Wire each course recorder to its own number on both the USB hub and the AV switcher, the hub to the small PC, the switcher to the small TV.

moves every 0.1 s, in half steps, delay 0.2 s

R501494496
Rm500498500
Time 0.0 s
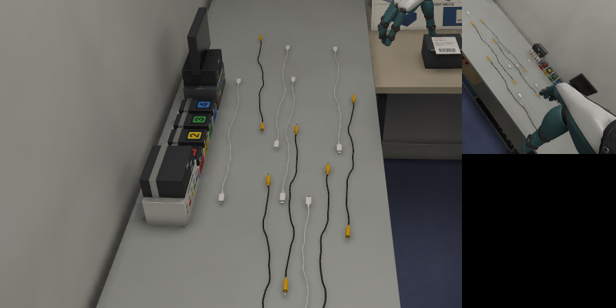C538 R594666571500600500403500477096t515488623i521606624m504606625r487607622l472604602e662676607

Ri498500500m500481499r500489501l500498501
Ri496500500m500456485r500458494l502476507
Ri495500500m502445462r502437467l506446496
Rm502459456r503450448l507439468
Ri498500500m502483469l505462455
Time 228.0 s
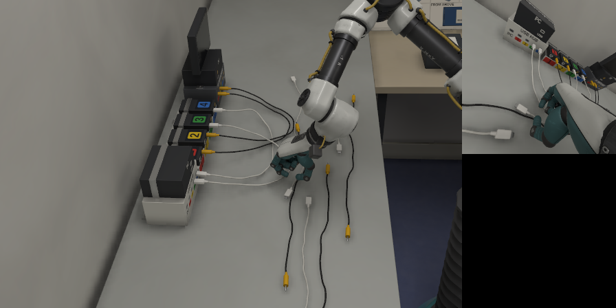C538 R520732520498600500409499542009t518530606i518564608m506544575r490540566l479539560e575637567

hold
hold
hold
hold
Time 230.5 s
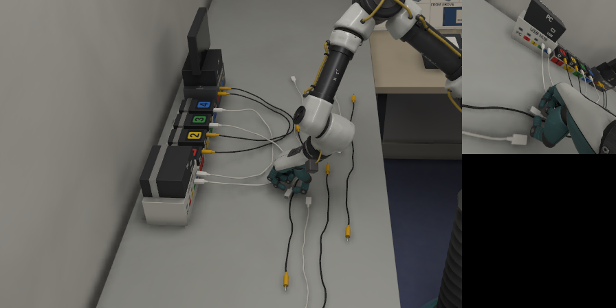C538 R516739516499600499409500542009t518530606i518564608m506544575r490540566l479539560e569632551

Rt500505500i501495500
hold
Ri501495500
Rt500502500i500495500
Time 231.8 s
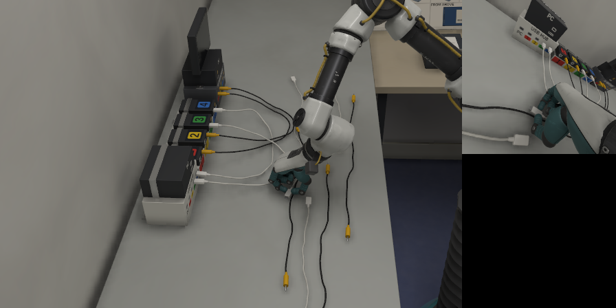C538 R515739517499600499409500542002t517534606i519558608m507544569r491540561l479539555e569632551

R501494498498498499500m500500497r500501498l500501498
R497494497t501506497m500500497r500501498
R489494496l500501498
R481494494
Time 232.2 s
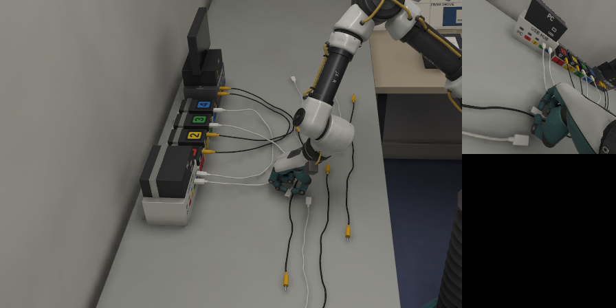C538 R515739516500600498409501541002t518534606i519558608m507544565r490540558l479540553e569633552

R475494492499502502500m500501499r500501499l500501499
R475496492
R475498492
R483500494t500503499i500497499
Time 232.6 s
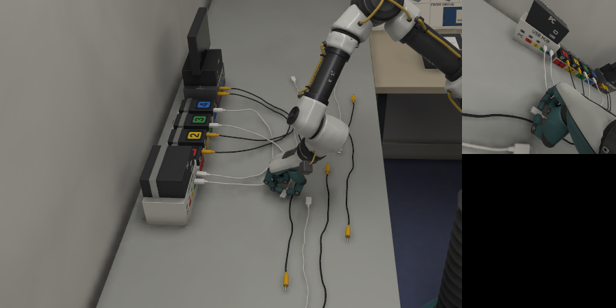C538 R511739515499600498409500542002t518534606i519558608m507545563r490541557l478541551e568632548

R492500498500500500500t500500501i500499500m500499500r500499500
Rt500498500i500502500
Rt500495500i500505500
Rt500493501i499508499m500500503r500499502l500499501
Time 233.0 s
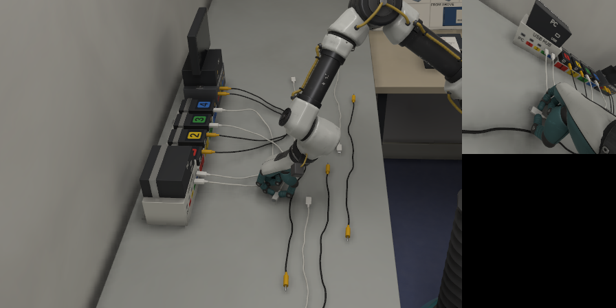C538 R508739514499600498409500542003t518533607i518558609m507545563r490541557l478542551e567633547

Rt500497500m500500506r500499504l501497503
Ri500503500m500500506l500498505
Rm500500506r499501505l500499503
Ri500499500m500500505l500500502
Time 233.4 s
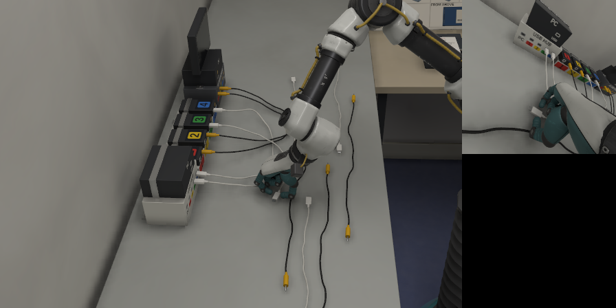C538 R508739515499600498409500542012t518528607i517566608m507544567r491540559l479539553e567633547

Rr500501503l501500502
Rm500500502r500500502
Rr500500502l500500502
Rr500500502l500500502
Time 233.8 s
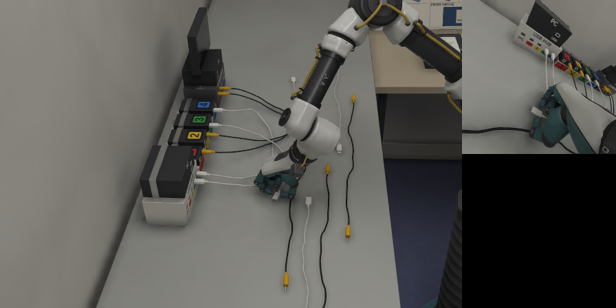C538 R508739515499600498409500542011t518529606i518565608m507544574r490541565l478539558e567633547

hold
R505496504502502501500
R508496509
R510498514
R510500516l500500501
R508502513
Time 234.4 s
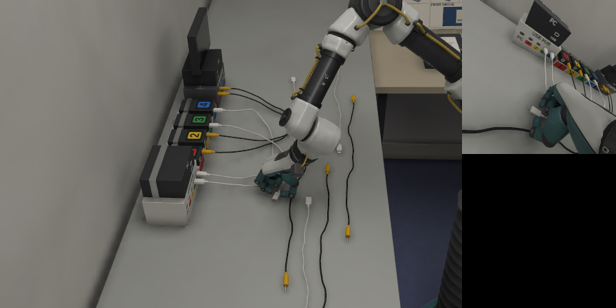C538 R509739516499600499409500542011t518529606i518565608m507544574r490541566l478539559e567633548

R506500508
R505500504
hold
hold
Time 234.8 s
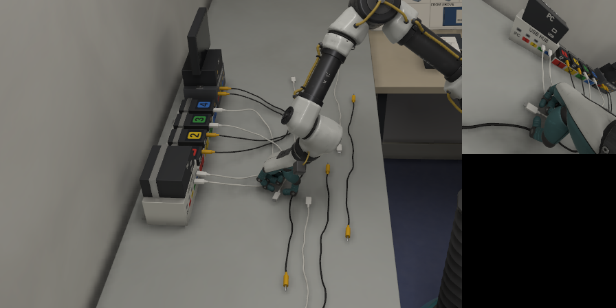C538 R509740518499600498409500542011t518529606i518565608m507544574r490541566l478539560e567635551

Rt500505500i501495500
hold
Ri501495500
Rt500502500i500495500
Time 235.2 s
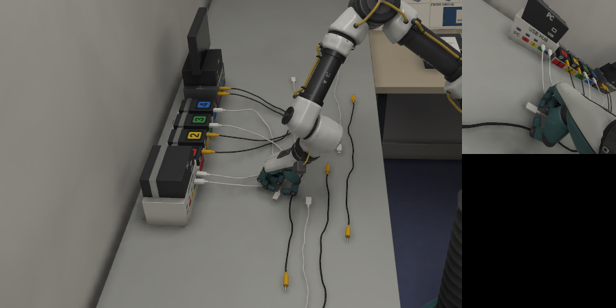C538 R509740518499600499409500542006t518532607i518561608m507544574r490541566l478539560e567635552

Ri500495500
Rt500502500i500495500
Rt500503500i501495500
Rt500503500i501495500
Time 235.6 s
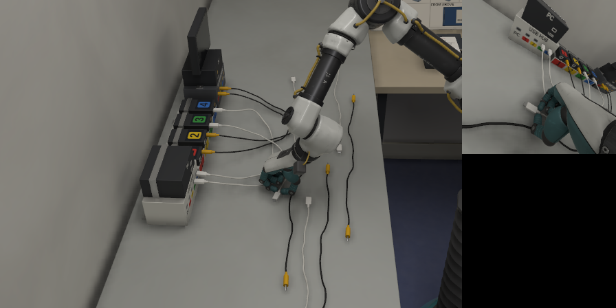C538 R509740518499600499409500542000t518535607i519555608m507544574r490541566l478539560e567635551

R503498499t500504500i501496500
Rt500501499i500499499
Rt500504497i500496497m500500499r500500498l501500498
Rm500500498r500500497
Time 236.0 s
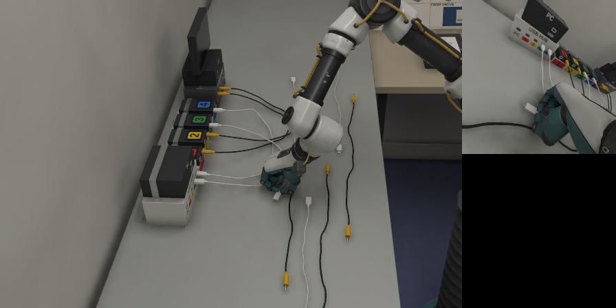C538 R509740518499600499409500542000t518536607i519553608m507544574r490541566l478539560e567635551

Rm500500497l501500497
Rr500500498l500501498
Ri501496499m500500498
Rr500500499
R503494499
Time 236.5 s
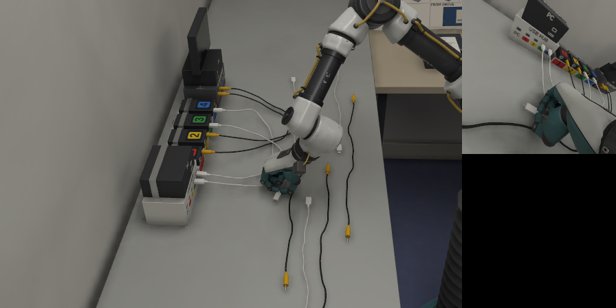C538 R509740518499600499409500542000t518537606i519552607m507544570r490541563l479540556e567635551

R503488499
R503478505500506500500i500496498m500500501r500500501
R506466514502516501500t501505498
R506460527502530501500t501506498i501495497
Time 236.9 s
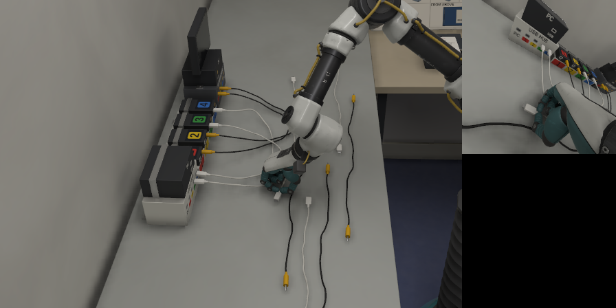C538 R509739518499600498410500544000t517537606i519551608m507544570r490541562l479540556e568634552

R507460538502544501500
R506466546502554501500t501507497i501494496m499500500r500500499
R507472551504556501500t501508496i501493496
R507478544504552499500
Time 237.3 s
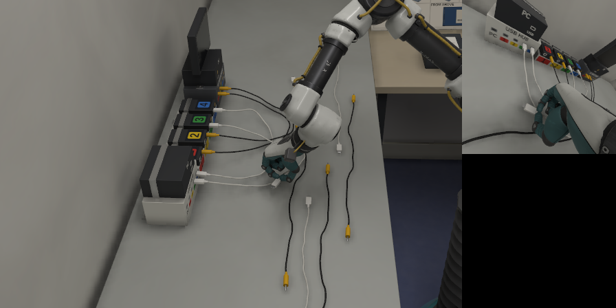C538 R510732525499600500425499566000t518537606i520552608m507544571r490541563l479540556e570633555

R507482538504544499500t501509496i501491495m500500499
R507488525503530499500
Rt501510495i499491494l500500499
Rt502511494i500490493m500500499r500501499
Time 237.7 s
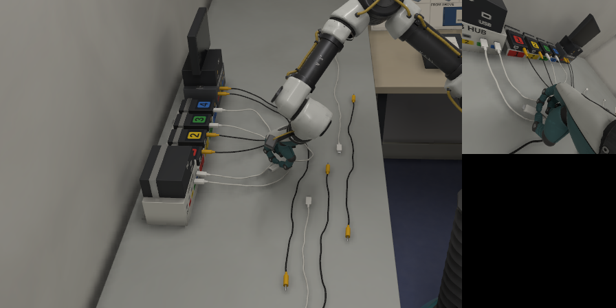C538 R511729534500600502449498586000t517537607i522551608m506544570r490541562l479540556e570634556

Rt502512493i500489492
hold
Rt503513492i503488491
B503501503
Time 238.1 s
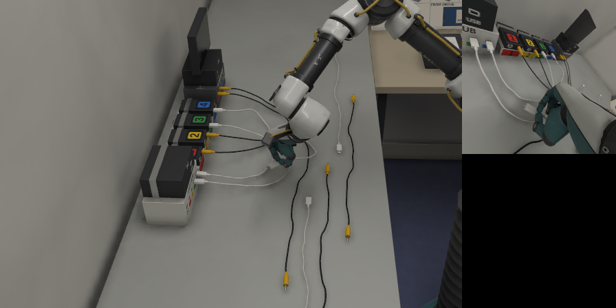C538 R511729534500600502449498586000t517538607i519551608m506544569r490541561l478540555e570634556

Rt503514492i503487491m500500499r500500499 B511504512
B522508525
Rt503515491i503486490l501500499 B532511536
Rt503516491i504485489 B538513541
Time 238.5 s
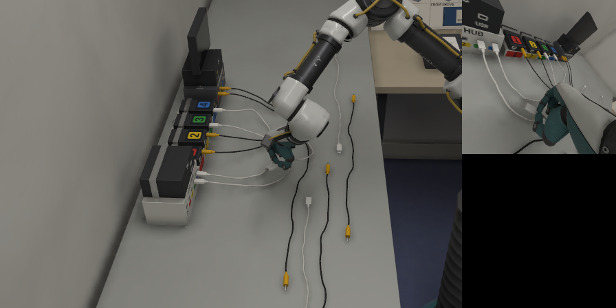C538 R508728526499600502447498584000t517538607i519551609m506544568r490541561l478540555e565634549

B538513542
Rt503517490i504484488m500500499r499500499 B533512537
Rt503518489i504483487 B524509527
B513505514
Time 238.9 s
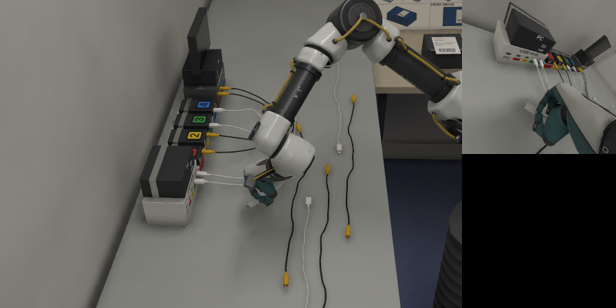C538 R494729490500600503436498577000t517538607i519551609m506544568r490541560l479540554e550634524

Rt503519488i504482486
hold
Rt504520487i505481484m500500499r500501499l500501499
hold
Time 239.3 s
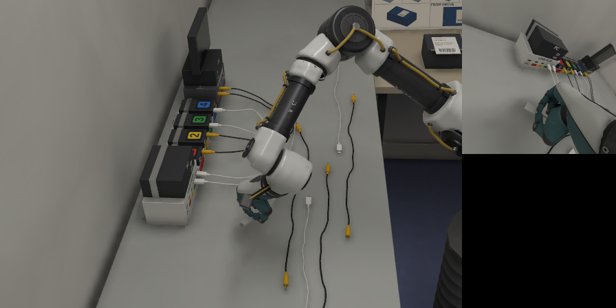C538 R494729487499600502435498576000t517538607i519552609m506544567r490541560l479540554e548634520

Rt504521486i505480483
hold
Rt504522485i505479482m500500499r500500499
hold
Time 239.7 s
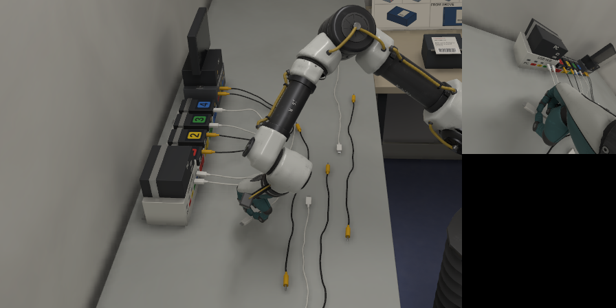C538 R494729487499600502435498576000t517538607i519552609m506544566r490542559l478541554e548634519

Rt504523484i505479481l500500499
hold
Rt505524483i506478480
R499494508500510500500
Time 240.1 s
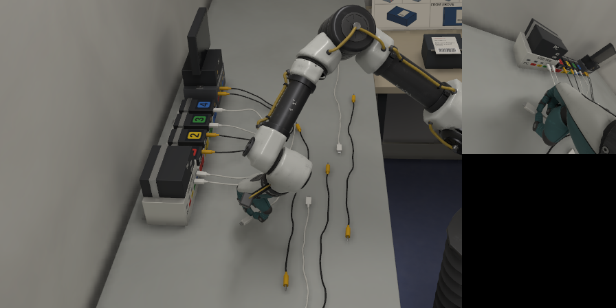C538 R494729487499600502435498576000t517538607i519552609m506544566r490542558l478541553e548634519

R493494521501524498500t505524482i506477479m500501499r500501499
R486492537501540498500
R480492548501552498500t505525481i506476478
R475492553499560497500
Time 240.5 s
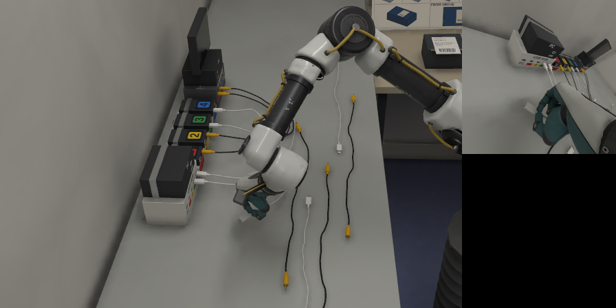C538 R492728491500600502447498585000t517538607i519552609m506545565r490543558l478541553e547636519

R470492553499562496500t505526480i506475477l501500499
R463494555499562496500t505527479i506475476m500500499r500500499
R457498555499560496500
R453504548499550497500t506528478i507474475
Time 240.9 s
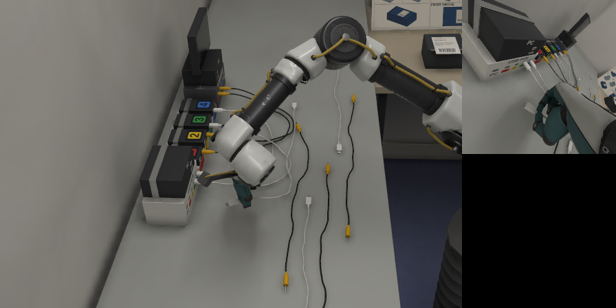C538 R486728501504600501486500599000t517539607i519552609m506545564r490543557l479541552e543642519

R454506533500532500500t506528477i507473474l500501500
R467504517502516501500
R486500506t506529475i507473472m500500499
hold
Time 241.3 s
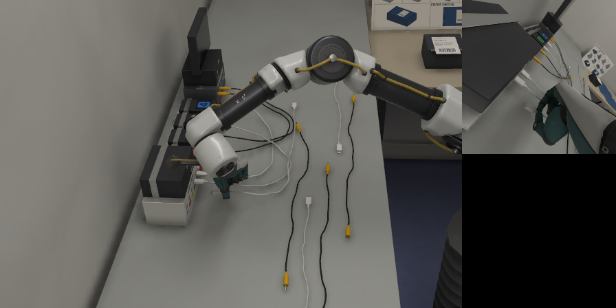C538 R476729509506600500512500599000t517539607i519552609m506545564r490543557l478542552e538649515

R504494501499498502500
hold
hold
hold
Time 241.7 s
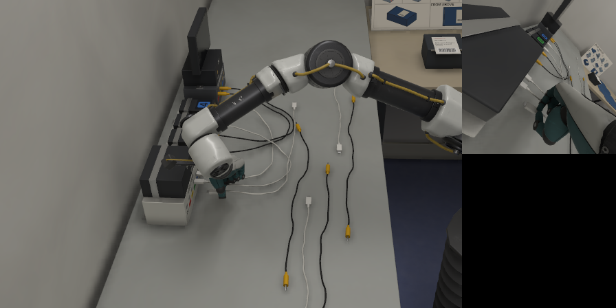C538 R476729509505600499512500599000t517540607i519553609m506545563r490543557l478542552e538649515

R489498501504502501500
R475496505508502502500
R468496507512502502500
R473494506510502501500
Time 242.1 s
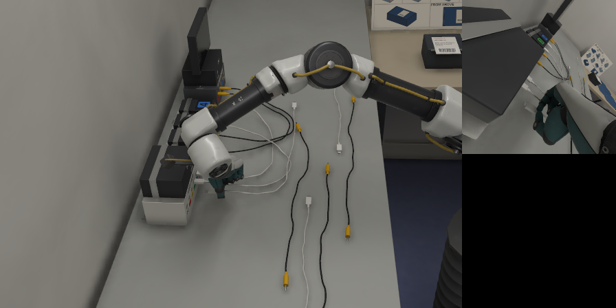C538 R473729510504600503513497599000t517540607i519553609m506545563r490543557l478542552e536650512

R482496505508502502500
R487494502
hold
hold
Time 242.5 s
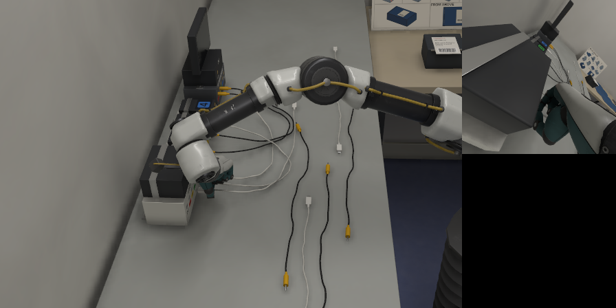C538 R469729511504600507514492599000t517540607i519553609m506545563r490543557l478542552e534654507

R504496501
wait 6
R502494501
R499494502498500499500
R499494502
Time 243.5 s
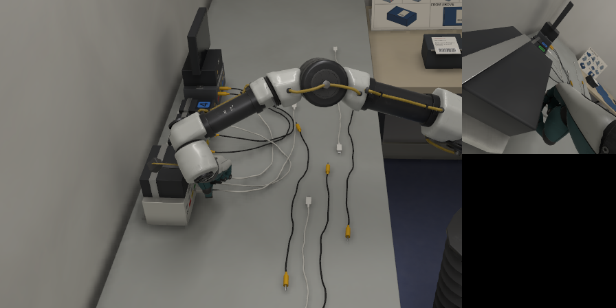C538 R468729511503600507514492599000t517540607i519553609m506545563r490543557l478542552e534654506

R499496502
R500496500
R500496500
R497496501
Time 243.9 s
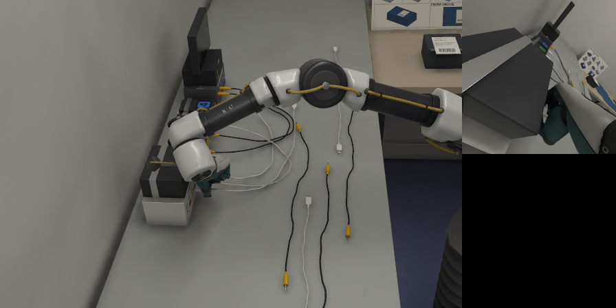C538 R467729511504600506514493599000t517540607i519553609m506545563r490543557l478542552e534654506

Ri508471471r500501499l500500499
hold
R500496500
hold
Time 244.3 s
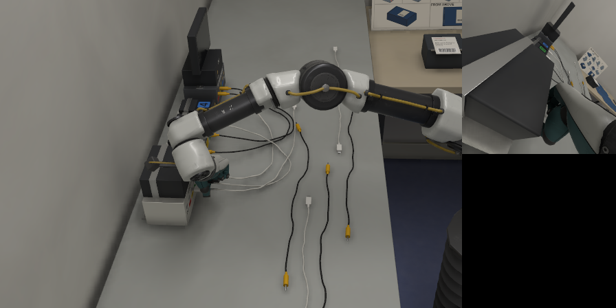C538 R467729511504600506514493599000t516540607i519553609m506545563r490543556l478542551e534655506

hold
R497496501
R494496500
R490496499
R490496499
R489496501
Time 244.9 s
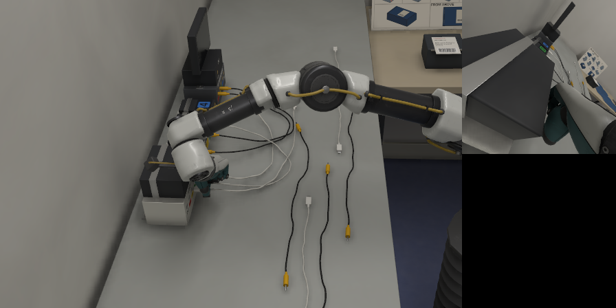C538 R466729511504600506514493599000t516540607i519553609m506545563r490543556l478542551e533656505

R489496501
R489496501
R490496499
R487496500
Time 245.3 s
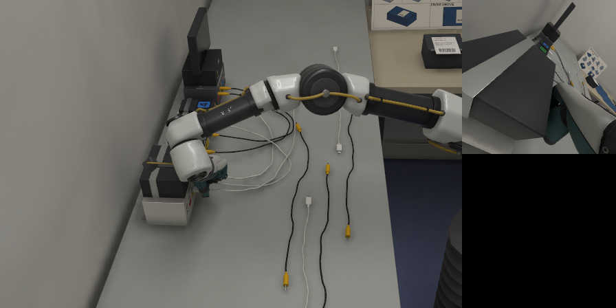C538 R466729511504600506514493599000t515541607i519554609m506545563r490543556l478542551e533657504

hold
hold
R492496499
hold
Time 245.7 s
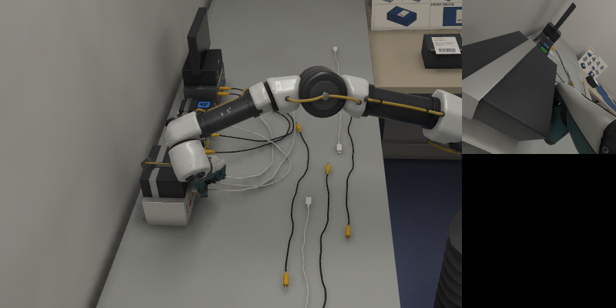C538 R465729511504600506514493599000t515541606i519554609m506545563r490543556l478542551e533658504

hold
R500496500
R498496499t507527476i508471472
R500494500t506520484i506477480m500500502r500499502l500499501
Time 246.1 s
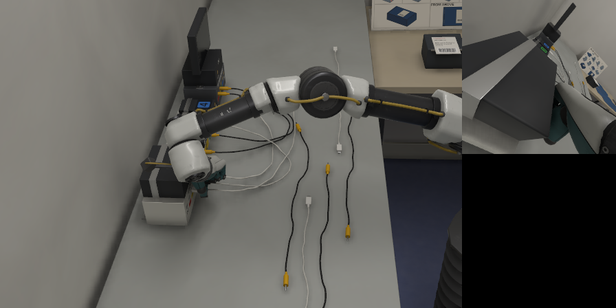C538 R465729511504600506514493599000t515541606i519554609m506545563r490543556l478542551e533658504

R503494499t503505495i502494493m500500504r500499503l501498505
Rt502492501i499507498m500499509r500498508l500499506
R503494499t502490502i499510499m500499505r500498507l501498507
Rt501488503i498510500m500500504
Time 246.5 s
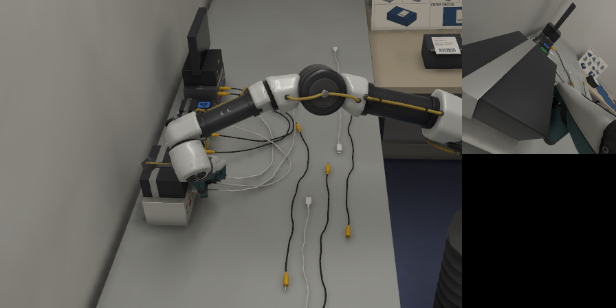C538 R465729511504600506514493599000t517540605i519555608m506544567r490542560l478540555e533657504

R508494501t500495500m500500502r500499503
R508494501i500501500
R508490501t500502498i500498500m500500502
R509484499t500501499m500500502
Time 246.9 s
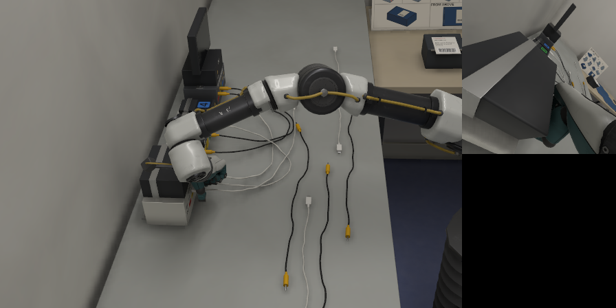C538 R465729511504600506514493599009t517530607i518565608m506544572r490540566l479539559e533656505

R511474499
R520458498
R528448497
R526458498
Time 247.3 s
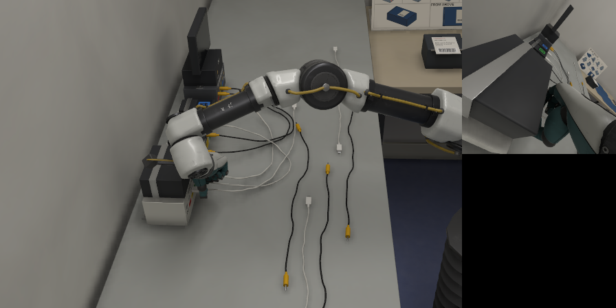C538 R467725510504600506514493599007t518531606i518563608m507544574r490540566l479539559e534653506

hold
hold
hold
hold
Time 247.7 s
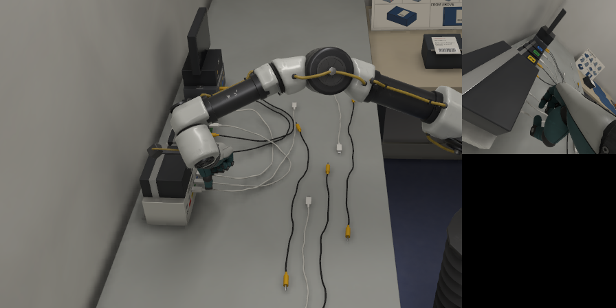C538 R470720510504600506514493599007t518531606i518563608m507544574r490540566l479539559e536649508

B500499497
B499496486
B498491471
R503498505500500500500 B497487456
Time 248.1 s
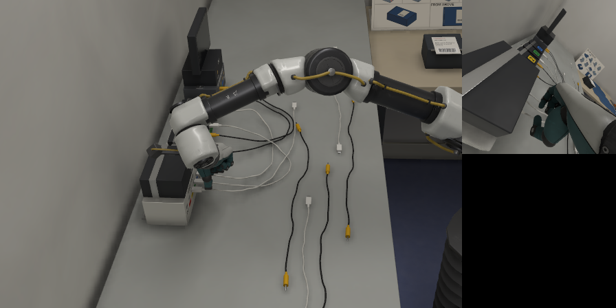C538 R470720515504600507516493598007t518531606i518563608m507544574r490540566l479539559e537649510

B496483444
B495480434
B494478427
B494478424
